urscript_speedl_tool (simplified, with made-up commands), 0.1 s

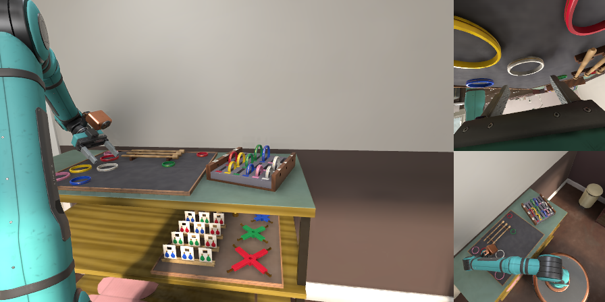R -469 260 904, 70 62 -36, 46 0 89, 83. Camera 314, -1 27 96, 100 3 0

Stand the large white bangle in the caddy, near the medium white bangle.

speedl(in_tool([-0.004, 0.000, 0.007, 0.00, 0.00, 0.00]), a=5)
rq_move(62)
